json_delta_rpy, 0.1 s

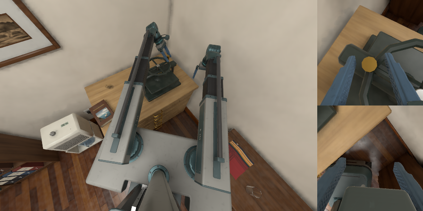R 662 -177 928, 0 0 -100, 0 -100 0, 80. L 776 94 971, -9 -57 -82, -99 17 -1, 48. Camera 24 13 1608, 43 10 -90, 21 -98 0

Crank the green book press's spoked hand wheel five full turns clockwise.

{"left": {"grip": 0.22}}
